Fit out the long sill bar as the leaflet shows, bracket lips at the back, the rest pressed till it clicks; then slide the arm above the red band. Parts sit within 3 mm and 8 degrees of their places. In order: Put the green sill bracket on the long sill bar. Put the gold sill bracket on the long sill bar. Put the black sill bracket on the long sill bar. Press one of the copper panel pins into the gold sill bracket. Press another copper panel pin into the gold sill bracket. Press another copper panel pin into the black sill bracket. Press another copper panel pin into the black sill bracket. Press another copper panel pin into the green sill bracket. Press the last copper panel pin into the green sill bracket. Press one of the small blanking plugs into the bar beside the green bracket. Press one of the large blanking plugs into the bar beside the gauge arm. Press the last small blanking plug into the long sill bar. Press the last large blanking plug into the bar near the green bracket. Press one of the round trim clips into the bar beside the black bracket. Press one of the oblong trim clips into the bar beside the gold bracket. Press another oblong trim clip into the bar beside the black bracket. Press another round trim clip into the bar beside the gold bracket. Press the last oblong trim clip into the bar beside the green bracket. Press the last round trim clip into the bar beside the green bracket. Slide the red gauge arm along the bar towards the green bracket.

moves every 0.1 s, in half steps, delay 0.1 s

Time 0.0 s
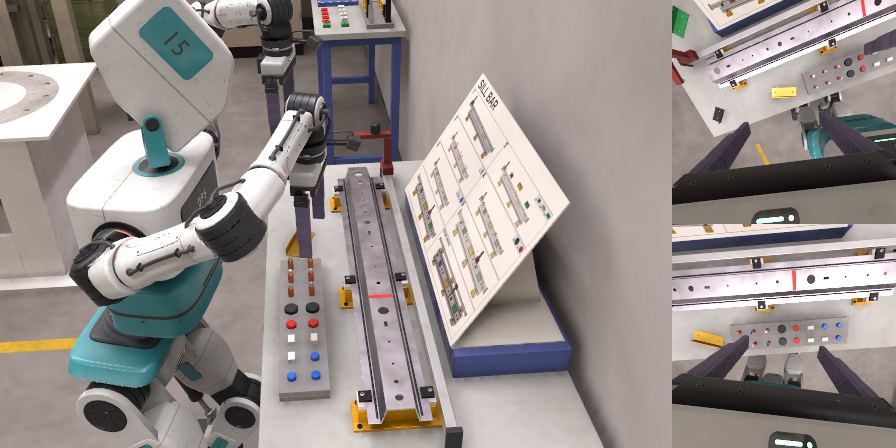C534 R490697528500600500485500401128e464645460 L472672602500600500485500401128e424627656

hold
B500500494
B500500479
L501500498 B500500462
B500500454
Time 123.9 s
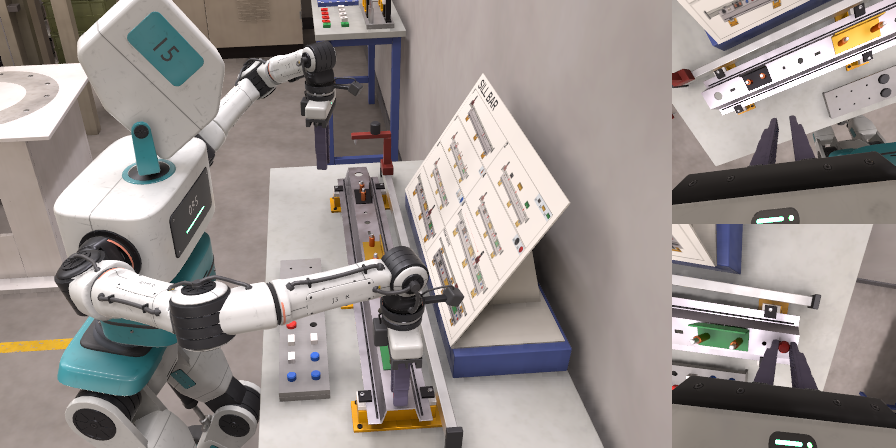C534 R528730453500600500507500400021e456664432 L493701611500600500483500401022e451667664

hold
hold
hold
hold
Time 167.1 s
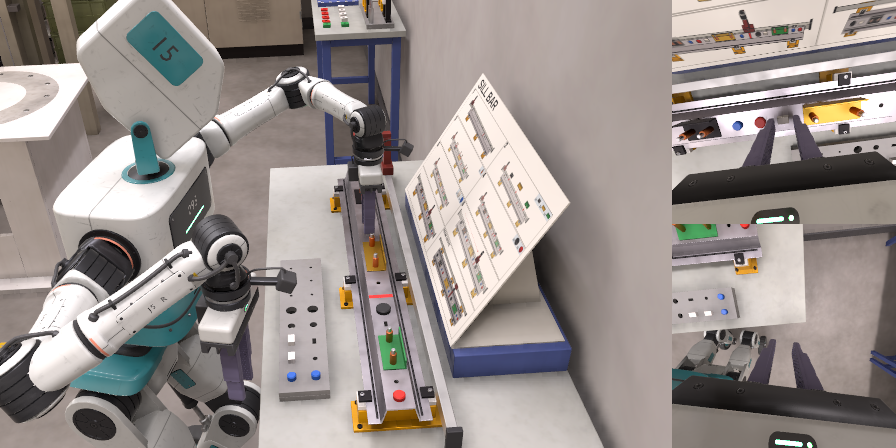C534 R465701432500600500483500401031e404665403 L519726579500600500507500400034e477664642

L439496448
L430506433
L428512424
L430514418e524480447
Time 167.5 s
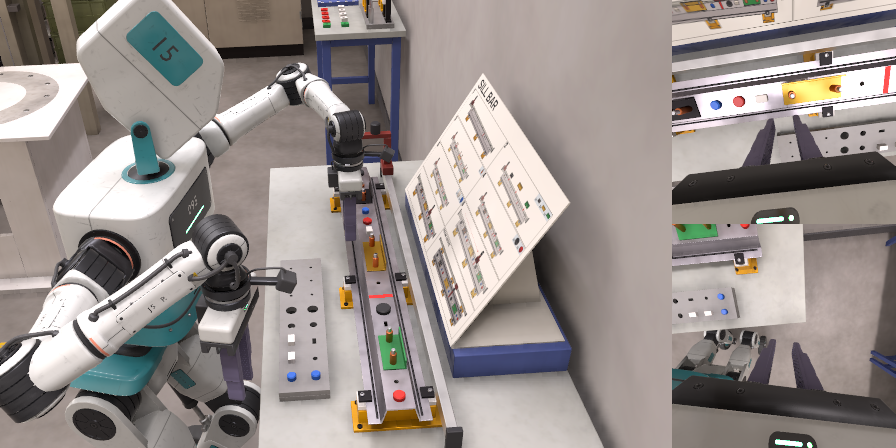C534 R465701433500600500483500401031e404665403 L506725568500600500507500400034e478660638

L435516415
L441516411
L446520408
L451520406
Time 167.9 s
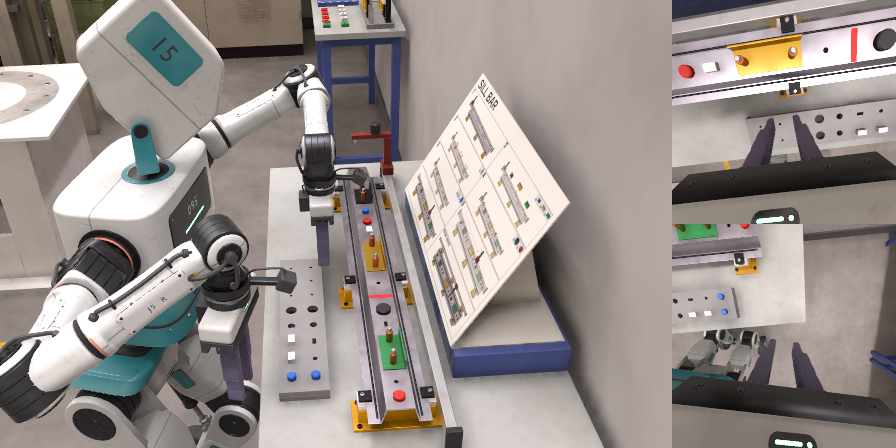C534 R465701432500600500483500401031e404665403 L492728549500600500507500400034e485657624

L456520403e519492399
L461522401e512494399
L467524401e507504397
L474526401e502512399
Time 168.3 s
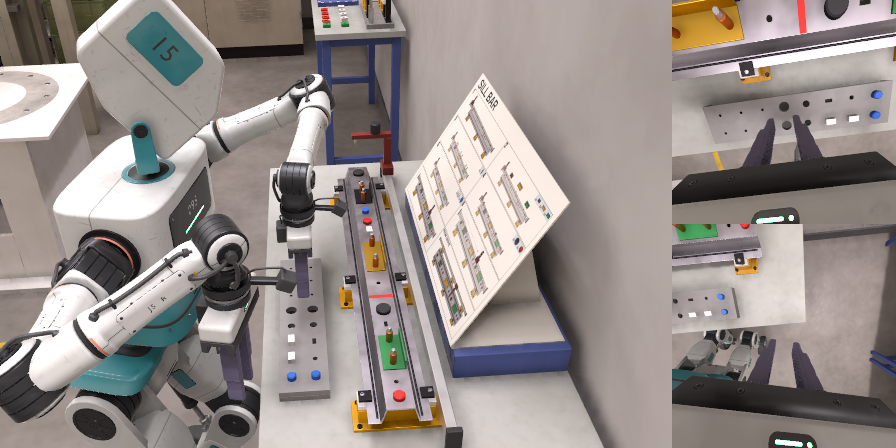C534 R465701432500600500483500401031e404665403 L482733528500600501507501400034e489655602

L481526410e497516408
L490526423
L495530450
L500534475
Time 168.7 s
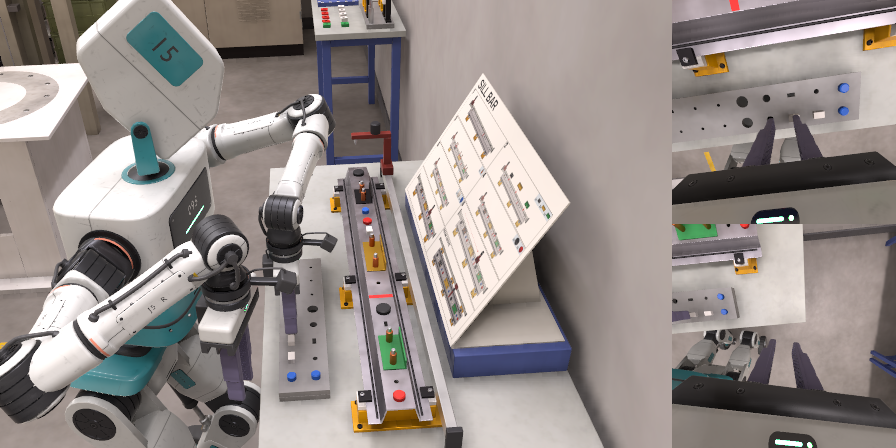C534 R465701432500600500483500401031e404665403 L477739508499600501507501400034e489658581

L503526491
L503514499
L502506501
hold
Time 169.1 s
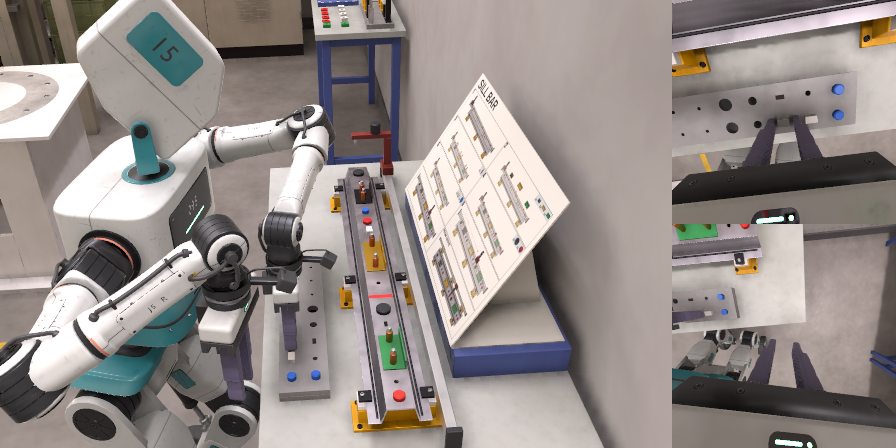C534 R465701432500600500483500401031e404665403 L477744504500600500507500400034e489662577

hold
hold
L500500500500500500466
hold
hold
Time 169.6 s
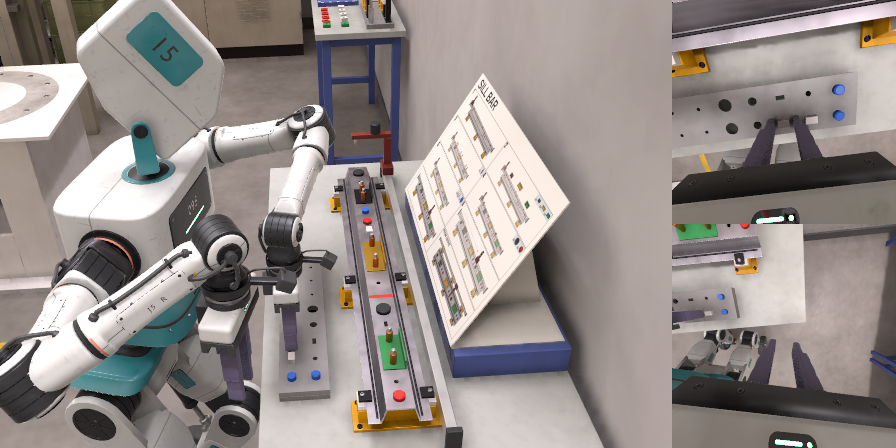C534 R465701432500600500483500401031e404665403 L477745505500600500507500400032e489662577

hold
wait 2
L500498500
L500496500
L500490500
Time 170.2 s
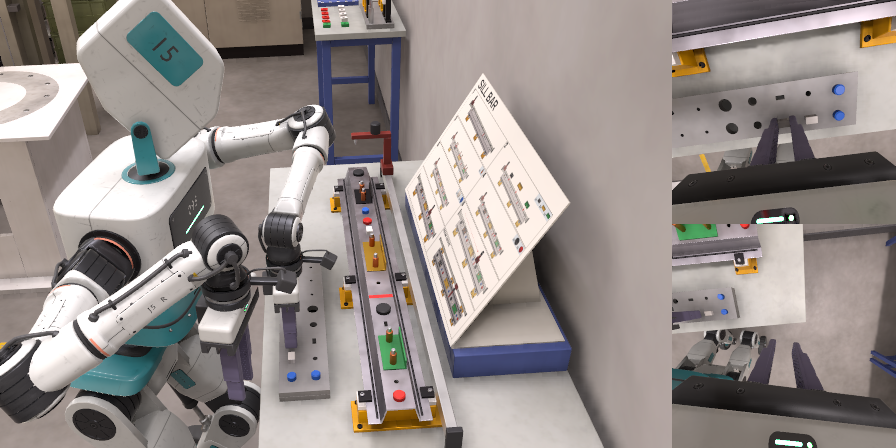C534 R465701432500600500483500401031e404665403 L477744505500600500507500400021e489662577

L500482500
L499472508
L500466519
L499466540
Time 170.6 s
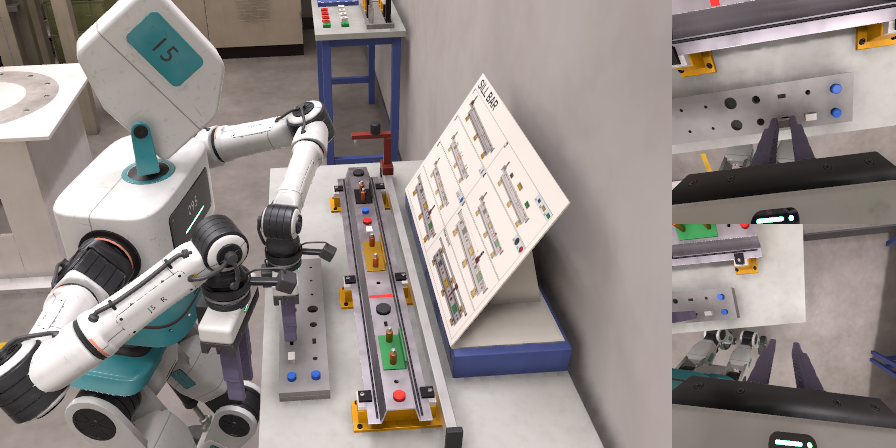C534 R465701432500600500483500401031e404665403 L477739506500600500507500400021e489660578

L501470566
L503476585e502480583
L507478595e498482594
L509480600e494490601
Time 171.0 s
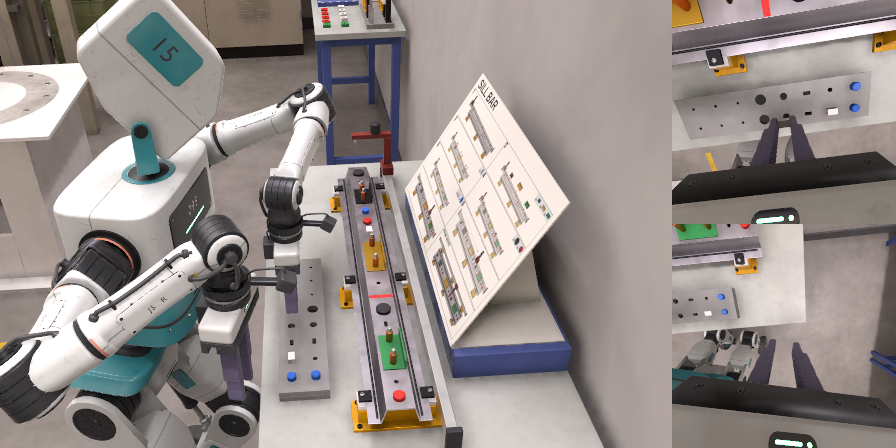C534 R465701432500600500483500401031e404665403 L478733521500600499507499400021e489655593

L512480603e487496603
L514482604e481502603
L517484602e474508603
L521484602e467512601
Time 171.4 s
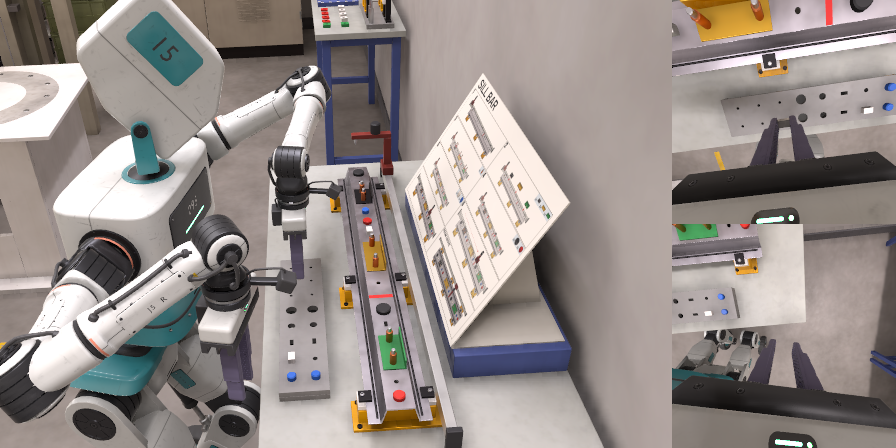C534 R465701432500600500483500401031e404665403 L480729544500600499507499400021e486654616

L523484602e459516598
L523484602e452518594
L525484603e446520587
L528486602
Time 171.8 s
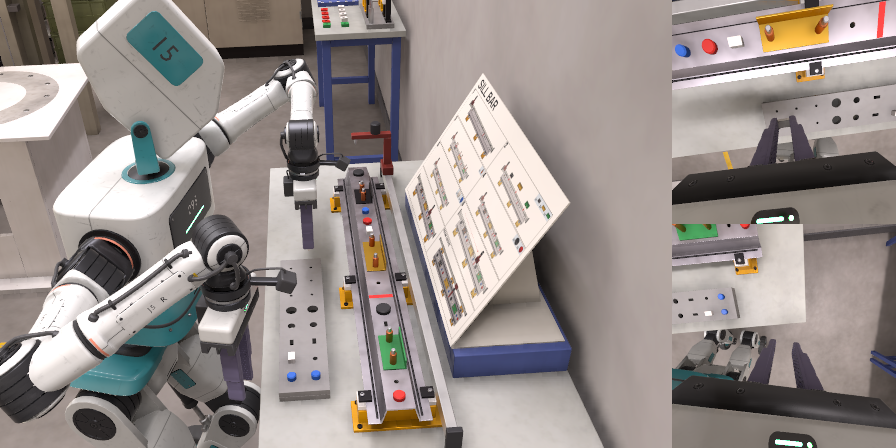C534 R465701432500600500483500401031e404665403 L485725566500600499507499400021e477658639

L530486600
L533486599
L534486600
L536488600
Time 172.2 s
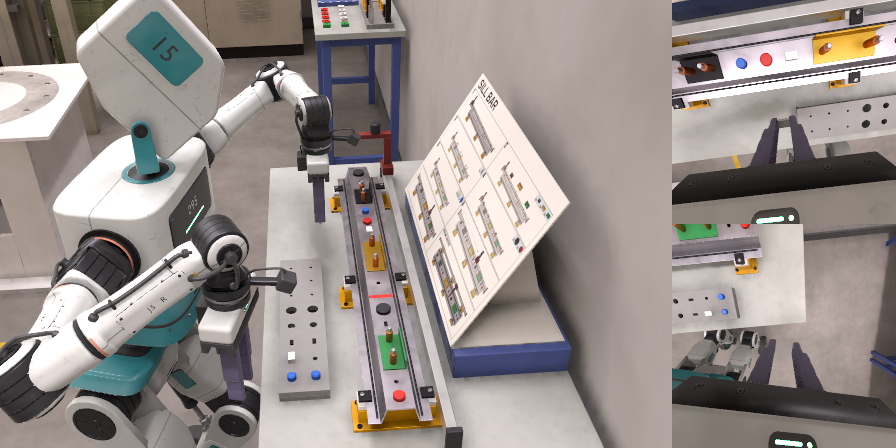C534 R465701432500600500483500401031e404665403 L492722588500600499507499400021e464665656

L539488599
L541488598
L544488597
L546490597e474510515
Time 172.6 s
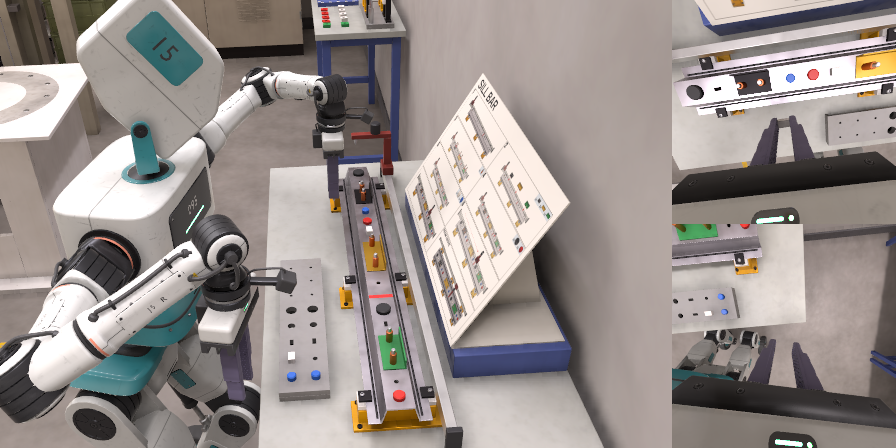C534 R465701432500600500483500401031e404665403 L500719610500600499507499400021e453672664

L548492596e480504510
L548492590
L546494583
L539500568
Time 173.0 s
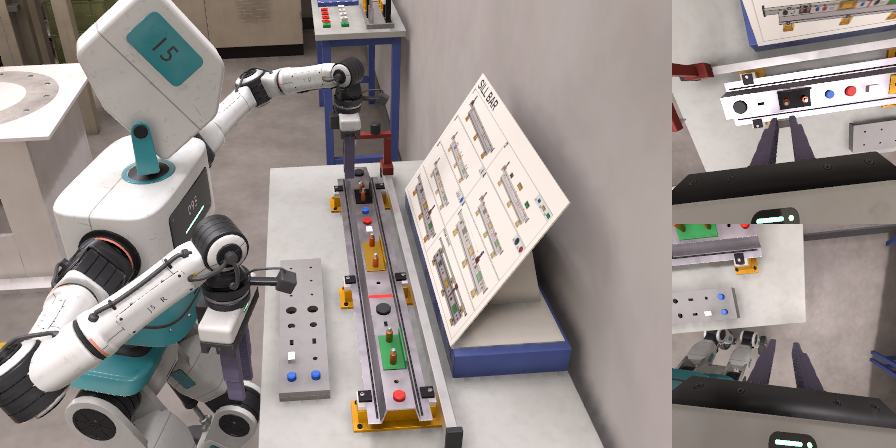C534 R465701432500600500483500401031e404665403 L510717630499600499507499400021e449674667

L532506550
L521508532
L510510514
L504508506
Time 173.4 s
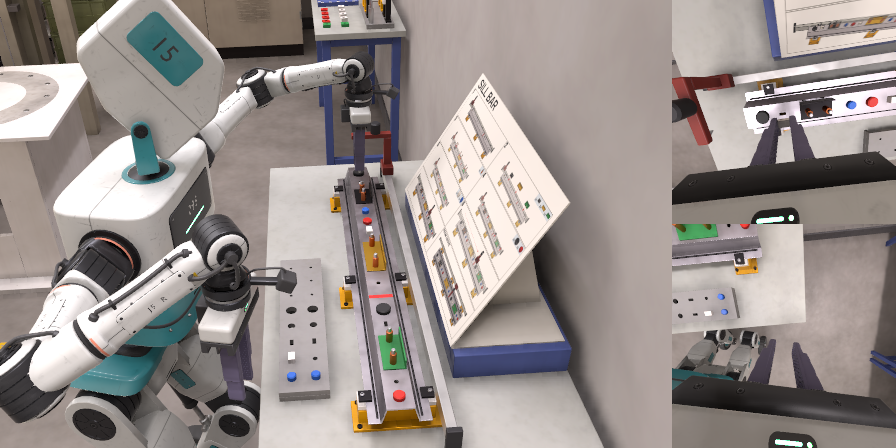C534 R465701432500600500483500401031e404665403 L515718640500600499507500400021e449674667

hold
hold
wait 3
L501516498500502500500
L499530497
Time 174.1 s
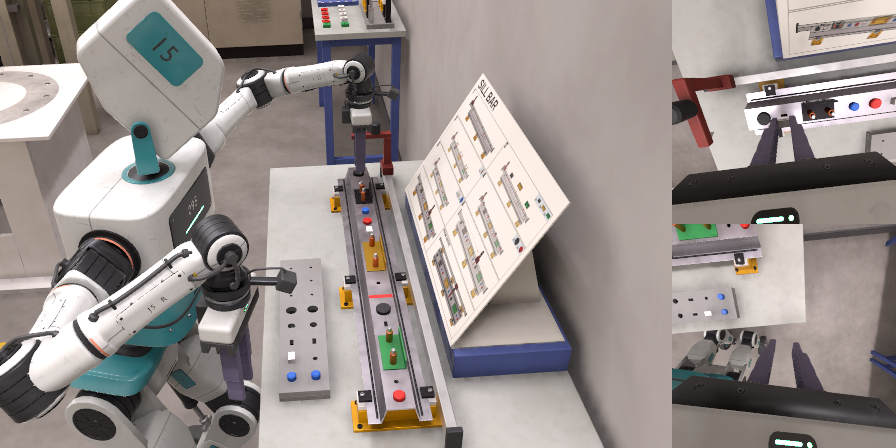C534 R465701432500600500483500401031e404665403 L516719640500600500507500400021e449674667

L498532499
L500528500
L500526500
L500526500
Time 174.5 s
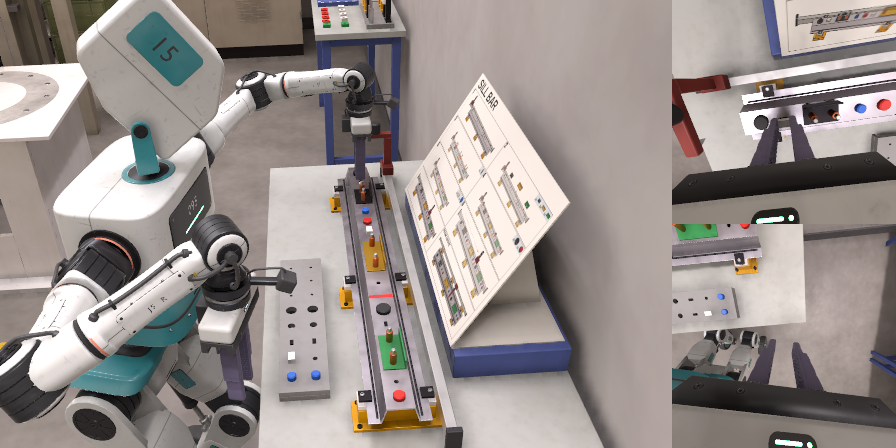C534 R465701432500600500483500401031e404665403 L516726640500600500506500400021e448676667

L500524500
L500522500
L500524500
L500524500
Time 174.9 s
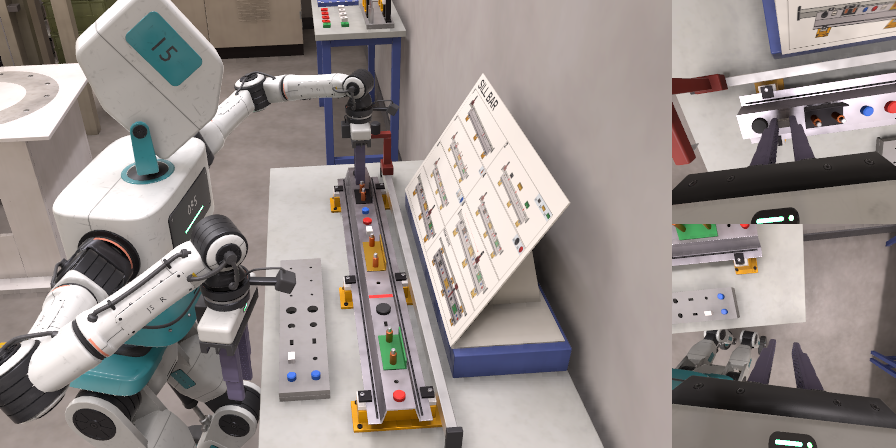C534 R465701432500600500483500401031e404665403 L516729640501600500506500400021e447677668

L500510500
L500494500
L501490498
hold
